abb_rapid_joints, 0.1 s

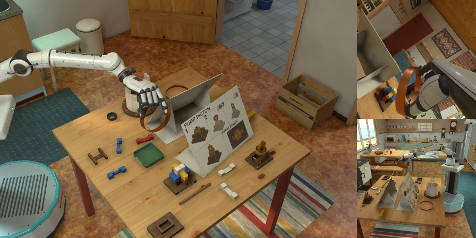R joints 8 56 39 -75 50 38, 943 -287 323, 17 -53 -83, 77 -45 45, 74, tips 23 6 179, 23 140 178, 9 61 105, -14 57 94, -30 56 85. Torso joints 535. Base. Camera 894 -1577 1464, 10 73 -68, 99 -13 0
MoveAbsJ [8.3,56.2,39.1,-74.6,50.3,37.7], vmax, fine, tool0;
g_MoveTo 73.7;
Set_thumb [23.2,5.8,178.9];
Set_index [22.6,140.2,177.9];
Set_middle [9.2,61.5,105.3];
Set_ring [-14.2,57.2,93.7];
Set_little [-30.1,55.6,85.0];
Set_torso [535.2];
Set_base [0.0,0.0,0.0];

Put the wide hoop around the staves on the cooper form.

MoveAbsJ [8.4,56.1,39.2,-74.5,50.2,37.7], vmax, fine, tool0;
g_MoveTo 130.6;
Set_thumb [22.4,-35.7,166.6];
Set_index [21.6,173.6,163.9];
Set_middle [9.2,62.1,104.7];
Set_ring [-14.3,57.3,93.5];
Set_little [-29.7,55.8,84.3];
Set_base [-0.1,15.8,-2.3];
